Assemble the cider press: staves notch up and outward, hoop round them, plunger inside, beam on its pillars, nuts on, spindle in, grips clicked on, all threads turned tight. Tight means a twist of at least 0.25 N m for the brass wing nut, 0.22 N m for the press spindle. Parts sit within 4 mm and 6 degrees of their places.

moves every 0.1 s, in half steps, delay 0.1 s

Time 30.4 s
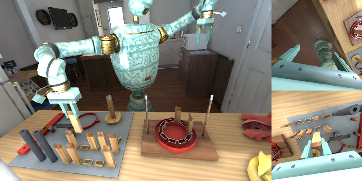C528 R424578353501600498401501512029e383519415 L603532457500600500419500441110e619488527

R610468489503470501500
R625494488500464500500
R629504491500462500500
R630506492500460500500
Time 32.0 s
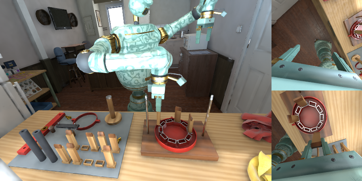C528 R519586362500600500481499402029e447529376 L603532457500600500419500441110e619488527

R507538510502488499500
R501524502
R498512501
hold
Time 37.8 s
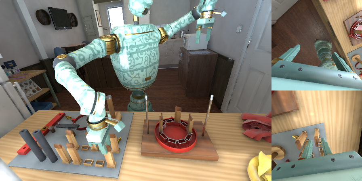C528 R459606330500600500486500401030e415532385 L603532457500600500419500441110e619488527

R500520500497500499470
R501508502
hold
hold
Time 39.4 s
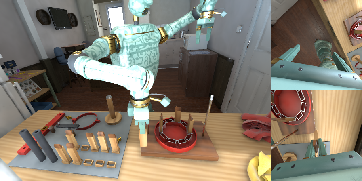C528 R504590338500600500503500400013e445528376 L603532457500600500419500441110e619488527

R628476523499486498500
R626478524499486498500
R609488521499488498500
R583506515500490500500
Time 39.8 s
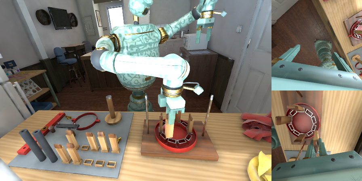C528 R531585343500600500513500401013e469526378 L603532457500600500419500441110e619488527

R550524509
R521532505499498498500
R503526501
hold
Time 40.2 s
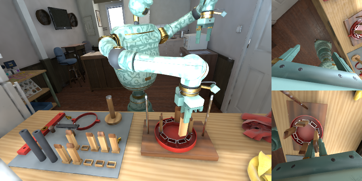C528 R540590345499600500517500401013e477528380 L603532457500600500419500441110e619488527

hold
hold
R499510498
R498522496497498499500
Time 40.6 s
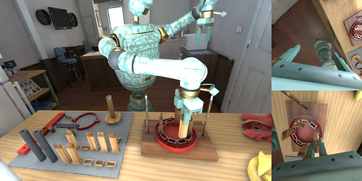C528 R540591345500600500517500401013e477530380 L603532457500600500419500441110e619488527

R496532497
R497534499499500498500
R498536501
R500536500
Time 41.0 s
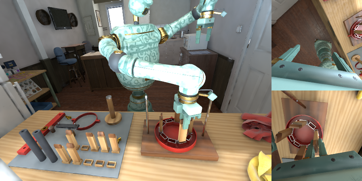C528 R540597344501600499517499402013e477533381 L603532457500600500419500441110e619488527

R501532502
R500522500
R498512501
hold
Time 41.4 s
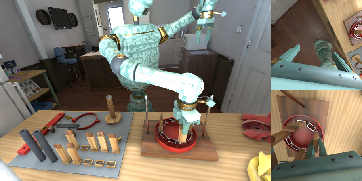C528 R540604344501600499517499402013e478536382 L603532457500600500419500441110e619488527

hold
hold
R498504501500500500517
hold
hold
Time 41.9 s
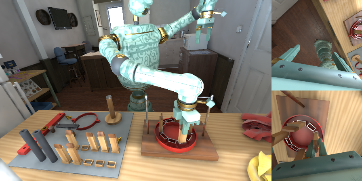C528 R540605344501600499517499402030e478537382 L603532457500600500419500441110e619488527

hold
R500486500
R500466500
R498434501
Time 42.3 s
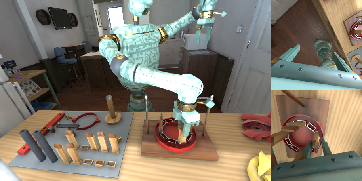C528 R540604344501600499517499402030e478536382 L603532457500600500419500441110e619488527

R496400500
R474386502500504500500
R438396503500508500500e427450478
R403430504501510502500
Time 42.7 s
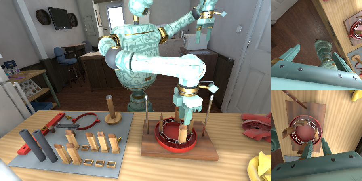C528 R538586344501600498516498401030e473526379 L603532457500600500419500441110e619488527

R376466505503514501500
R363498507503516501500
R361514506503516501500
R365530506501516502500
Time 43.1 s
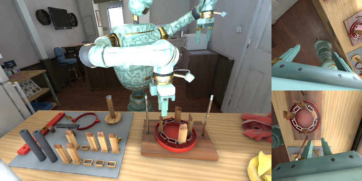C528 R514577345501600498507498400030e447522376 L603532457500600500419500441110e619488527

R366542508501516502500
R370550508503514501500
R374558506503514501500
R385560505501514502500
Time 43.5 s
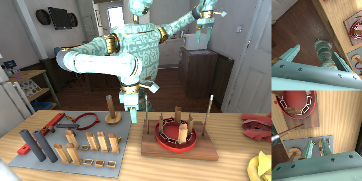C528 R483586346501600499495499400030e416526384 L603532457500600500419500441110e619488527

R399556506501512502500
R421546506501508502500
R452532503501506502500
R476518501
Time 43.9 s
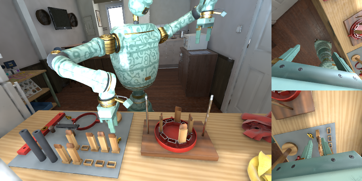C528 R465597347500600500487500401030e407528389 L603532457500600500419500441110e619488527

R491508500
hold
hold
hold
R500514500499502498500
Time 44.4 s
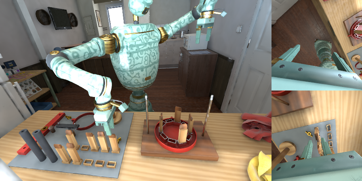C528 R461599347500600500486500401030e405528391 L603532457500600500419500441110e619488527

R500530500
R500546500
R500550500
R500544500
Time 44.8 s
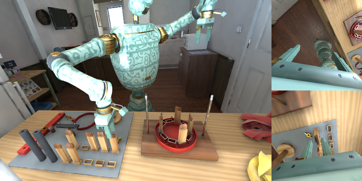C528 R461607347500600500485500401030e407531390 L603532457500600500419500441110e619488527

R500528500498500501470
R501512502
R499504503
hold
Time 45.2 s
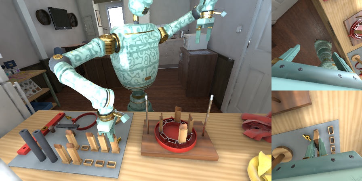C528 R462612347500600499485499401013e407532390 L603532457500600500419500441110e619488527

R500498500
R500482500
R502460504
R509440522500492500500
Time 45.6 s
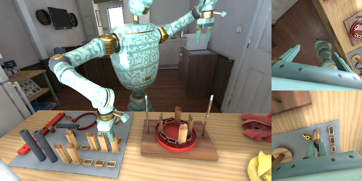C528 R462609347500600499485499401013e406531390 L603532457500600500419500441110e619488527

R520430546500484500500
R538434575500474500500
R552442597502466499500
R569446599503460501500
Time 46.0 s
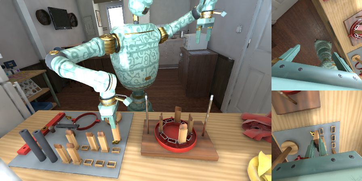C528 R466597356500600498496498400013e404527392 L603532457500600500419500441110e619488527

R580446591503456501500
R596446574503454501500
R609444555502452499500e593484448
R617446533502452499500e611480448
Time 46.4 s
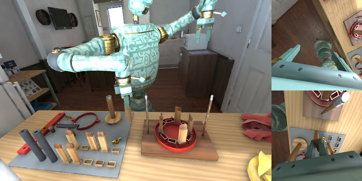C528 R483586375500600499527499404013e411527387 L603532457500600500419500441110e619488527

R621448510502452499500
R621452490502456499500
R617462477500462500500
R595498474499470498500
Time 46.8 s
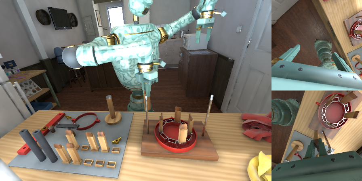C528 R511574378500600500561501421013e442520376 L603532457500600500419500441110e619488527

R571536476499476498500
R537572485499486498500
R512590493
R499576498
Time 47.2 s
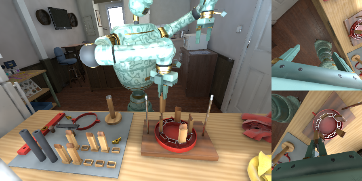C528 R524580374499600500572501430013e451523376 L603532457500600500419500441110e619488527

R497548499
R497522499
hold
R498500501
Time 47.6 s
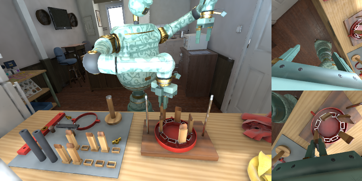C528 R524592373500600500572500430013e452529376 L603532457500600500419500441110e619488527

hold
R498502501
R501510502
R501518502
R501526502
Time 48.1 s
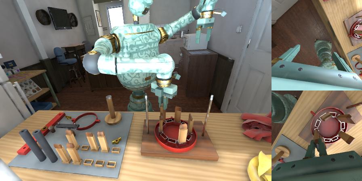C528 R524593374500600500572500430013e452530376 L603532457500600500419500441110e619488527

R500532500499500498500
R500534500
R500532500
R500528500
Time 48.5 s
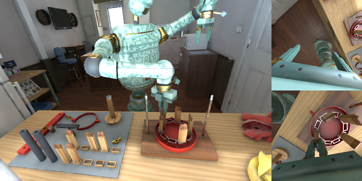C528 R524601373500600500572499430013e452534377 L603532457500600500419500441110e619488527

R501520502
R501510502
hold
hold
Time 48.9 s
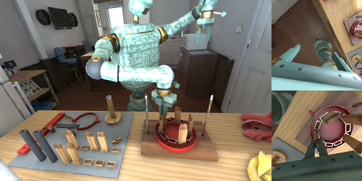C528 R525604374500600499572499430013e453536377 L603532457500600500419500441110e619488527

R498500501500500500517
hold
hold
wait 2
R500500500
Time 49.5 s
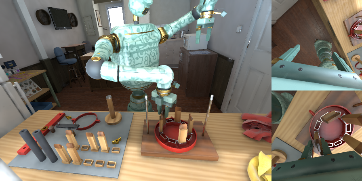C528 R524604374500600499572499430030e453536377 L603532457500600500419500441110e619488527

R500490500
R500472500
R498442501
R498408501
